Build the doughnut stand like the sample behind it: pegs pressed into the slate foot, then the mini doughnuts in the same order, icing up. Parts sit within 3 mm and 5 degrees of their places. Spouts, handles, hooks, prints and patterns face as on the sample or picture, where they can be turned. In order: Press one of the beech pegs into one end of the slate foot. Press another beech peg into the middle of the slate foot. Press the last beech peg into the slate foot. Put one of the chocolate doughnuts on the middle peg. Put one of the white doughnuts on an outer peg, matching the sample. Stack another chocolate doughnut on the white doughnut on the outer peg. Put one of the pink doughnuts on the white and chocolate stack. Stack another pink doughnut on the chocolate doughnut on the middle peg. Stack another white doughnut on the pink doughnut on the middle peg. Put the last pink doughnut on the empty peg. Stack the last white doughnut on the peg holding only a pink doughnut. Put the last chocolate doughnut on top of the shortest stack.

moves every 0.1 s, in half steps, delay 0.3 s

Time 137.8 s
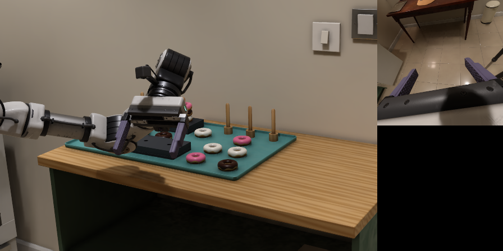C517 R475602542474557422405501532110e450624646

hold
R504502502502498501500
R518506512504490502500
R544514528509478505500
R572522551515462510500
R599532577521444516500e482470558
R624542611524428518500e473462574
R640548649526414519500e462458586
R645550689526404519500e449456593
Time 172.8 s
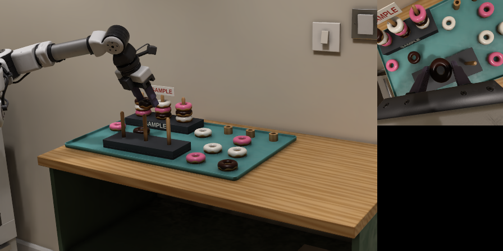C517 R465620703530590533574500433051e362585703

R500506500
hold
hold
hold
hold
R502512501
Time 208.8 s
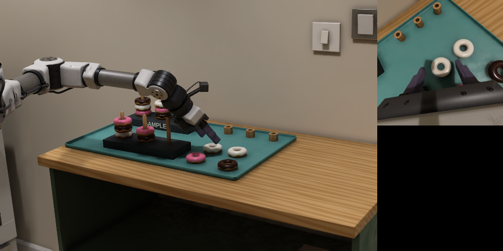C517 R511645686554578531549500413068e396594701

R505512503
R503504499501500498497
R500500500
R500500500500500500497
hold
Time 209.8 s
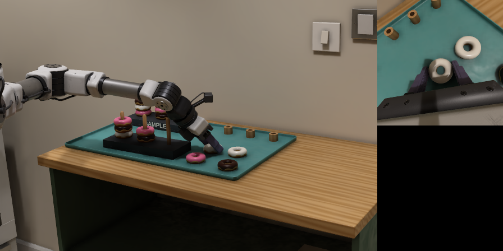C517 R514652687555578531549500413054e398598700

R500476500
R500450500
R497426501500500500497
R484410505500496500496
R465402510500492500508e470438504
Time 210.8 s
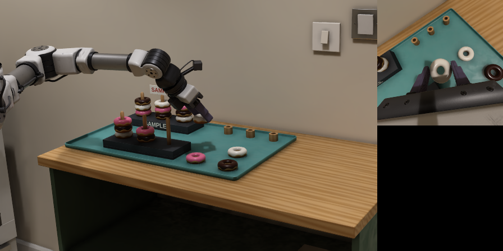C517 R500625691551578536558499418050e388583702

R382488536499476502500
R390490534499478502500
R405492528500480500500
R430502519500482500508
R459512512499486502500
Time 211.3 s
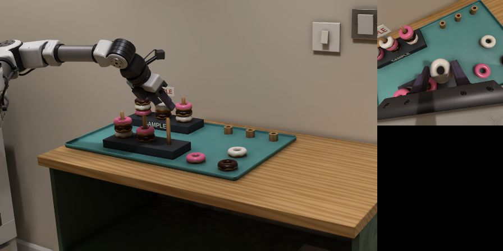C517 R474620698544578544571499430049e363579703

R481516506499490502500
R494510503
hold
hold
hold
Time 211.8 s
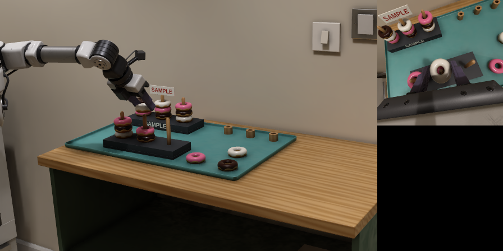C517 R464622701539578548578499438049e356580702

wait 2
R500508500502500501500
R499520502
R499532502502500501500
R499538502
R500540500
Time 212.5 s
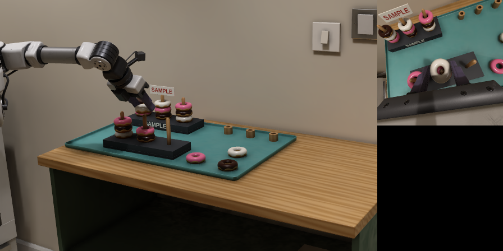C517 R464624701539578549578500438048e356580702

R501540498
R500534500
R500524500
R500514500
R500508500500500500520
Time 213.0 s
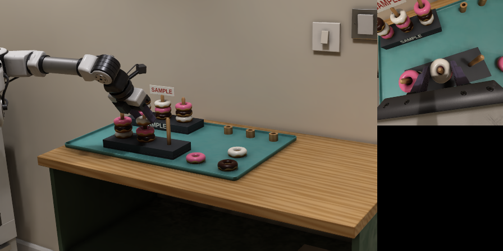C517 R464633701539578549578500438048e356585702

hold
hold
hold
hold
hold
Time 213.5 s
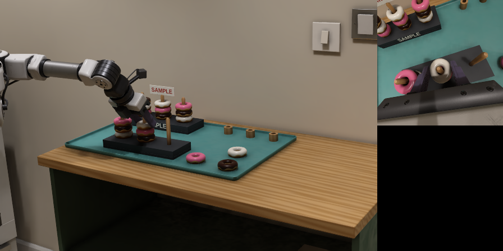C517 R464635701539578549578500438055e356586702

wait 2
R500484500
R501468498
R505446491500502500500
R511436483500504500500
R523442470500510500500
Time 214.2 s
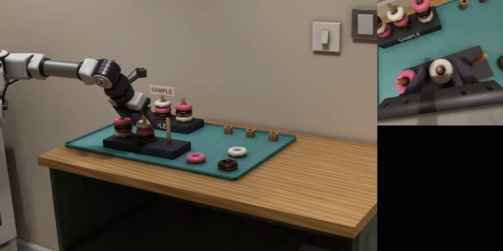C517 R464633702539578549578500438068e356585702

R535464453500516500500
R547494435500520500500
R555520421500524500500
R561538413499526502500
R561546413497528501500e574514502
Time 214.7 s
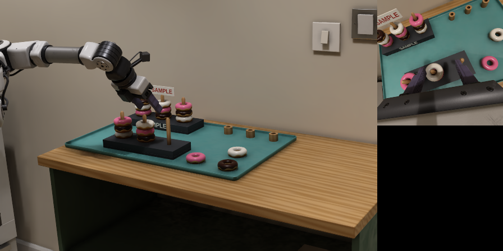C517 R470622692543578545572501430068e363579702

R561548413498528499500
R558548418498526499500
R555550432500524500500
R551548453500520500500
R538540475500514500500
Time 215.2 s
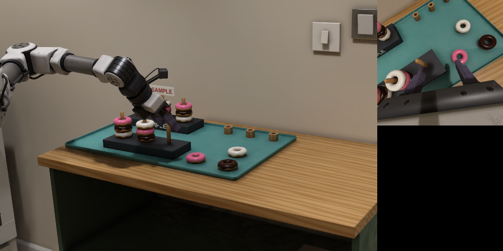C517 R485633671552579533554500416068e381583703

R524530493498510499500
R512516502
hold
hold
hold
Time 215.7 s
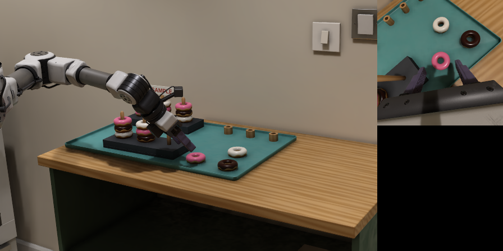C517 R494642665556579527544500410068e389589702

R504510502
R511520504499500502497
R521530507
R524534511502500501500
R522532510
R518528510
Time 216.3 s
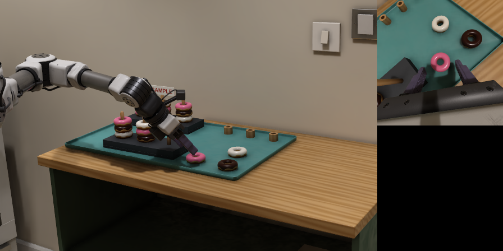C517 R496645666555579526544500410068e391591702

R514520508500500500497
R511516506
R508508502500500500497
hold
R500500500500500500497
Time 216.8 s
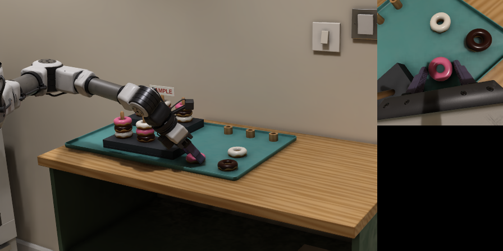C517 R501652668555579527544501410062e394595701

hold
R500500500500498500497
hold
R500500500500500500497
hold
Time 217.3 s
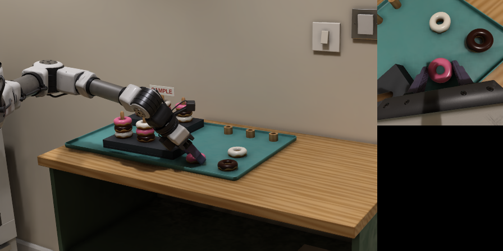C517 R501652668554579528544501410054e395595701

hold
R500486500
R500470500500500500497
R498448504500498500496
R493434508500496500508e490460501
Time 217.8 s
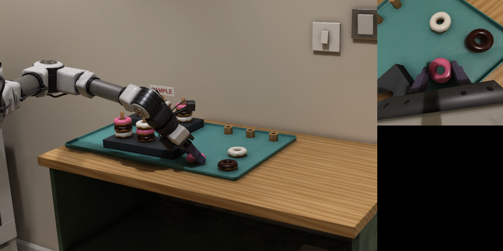C517 R501650668555579527544501410051e395595701

R486416517500492500500e484448500
R476408528500488500508e471448503
R461414542500480500500e460450503
R449426556500474500500
R441442566500470500500
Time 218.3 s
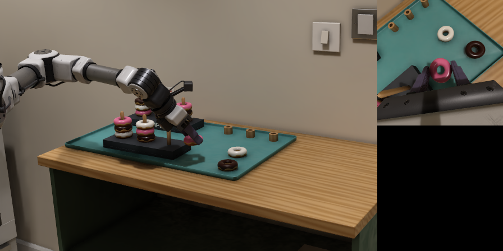C517 R497632672553579531550500413049e391585701

R439454569500468500500
R447474560500472500500
R460492544500476500500
R477510526500484500500
R488520514500490500500
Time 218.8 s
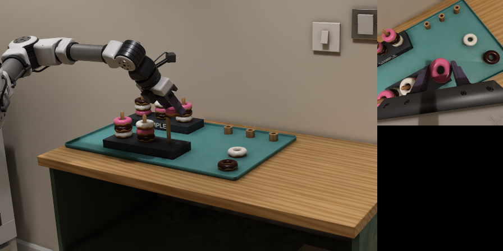C517 R485620686545579542568500427049e378577702

R497516505500494500508
hold
hold
R500500500
hold
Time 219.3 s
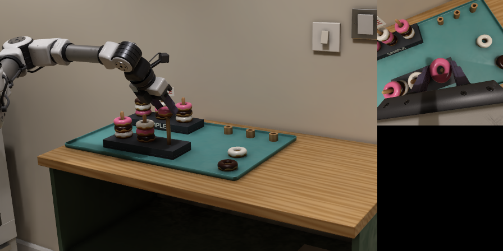C517 R481623690541579546575500433048e377577702

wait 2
R500510500
R500522500499500502500
R500538500
R502550501
R501562498
R501566498
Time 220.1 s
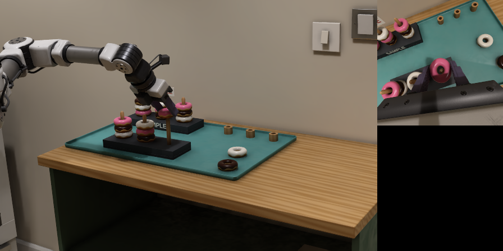C517 R481627690540580545575500433047e377579703

R498560499
R500552500
R500538500
R500528500
R500514500
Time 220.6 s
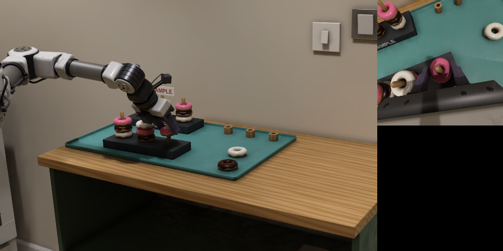C517 R481640690540580545575500433047e378587704

R500506500500500500520
hold
hold
hold
hold
